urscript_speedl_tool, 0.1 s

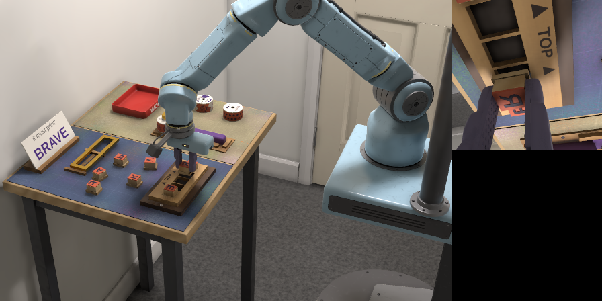R -106 937 1373, 0 100 1, -92 -1 40, 25. Base. Camera 991, 0 55 84, 100 0 0

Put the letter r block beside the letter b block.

speedl(in_tool([0.008, 0.002, 0.037, 0.00, 0.00, 0.00]), a=5)
rq_move(199)
set_base([0.000, 0.000, 0.00])
